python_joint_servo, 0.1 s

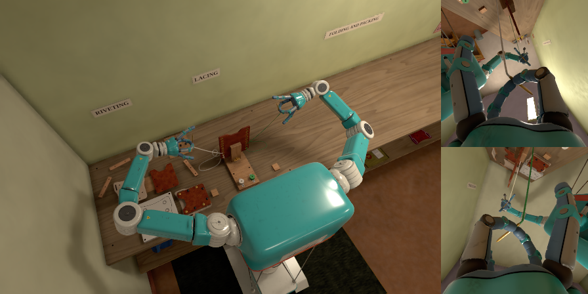R joints 42 60 -13 100 -49 73 61, 444 -212 358, 1 96 -29, -94 11 32, 0, tips 0 -5 111, 80 0 120, 0 7 112, -83 0 119. L joints 84 85 -82 99 -4 59 22, 447 223 356, 0 -95 -30, 94 10 -33, 0, tips 0 6 111, 80 0 120, 0 -6 111, -79 0 120. Torso joints 520. Base. Camera -244 330 1379, 51 -17 -84, -40 -92 -5
right.servo_j([0.733, 1.047, -0.220, 1.749, -0.850, 1.277, 1.061])
right.gripper.move(0.000)
right.move_thumb(0.000, -0.005, 0.111)
right.move_index(0.080, 0.000, 0.120)
right.move_middle(0.000, 0.007, 0.112)
right.move_ring(-0.083, 0.000, 0.119)
left.servo_j([1.459, 1.490, -1.432, 1.733, -0.064, 1.034, 0.388])
left.gripper.move(0.000)
left.move_thumb(0.000, 0.006, 0.111)
left.move_index(0.080, 0.000, 0.120)
left.move_middle(0.000, -0.006, 0.111)
left.move_ring(-0.079, 0.000, 0.120)
torso.move(0.520)
base.move(0.000, 0.000, 0.000)

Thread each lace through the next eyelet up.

right.servo_j([0.762, 1.117, -0.147, 1.746, -0.731, 1.290, 1.182])
right.move_thumb(0.000, -0.001, 0.108)
right.move_middle(0.000, 0.000, 0.107)
right.move_ring(-0.087, 0.000, 0.116)
left.servo_j([1.505, 1.570, -1.386, 1.727, 0.004, 1.117, 0.519])
left.move_thumb(0.000, 0.003, 0.109)
left.move_middle(0.000, -0.001, 0.107)
left.move_ring(-0.080, 0.000, 0.120)
